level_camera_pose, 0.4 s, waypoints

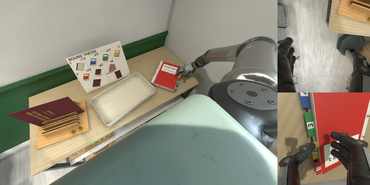R 361 709 618, -42 89 17, -82 -46 35, 33, tips 0 -27 144, 23 23 147, 0 23 146, -23 23 146. L -669 418 -87, 0 100 0, 85 0 52, 126, tips 0 76 145, 23 -74 147, 0 -74 147, -23 -74 147. Base. Head -32 58. Camera 1552, 0 85 52, 100 0 0
R590677404458589517418454535033t500500500i500500500m500500500r500500500 L333605228500600500585500552126t500500500i500500500m500500500r500500500 B500500500 E500500

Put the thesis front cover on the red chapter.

R586660405477597503403476510030t500503501i500500499 E501500
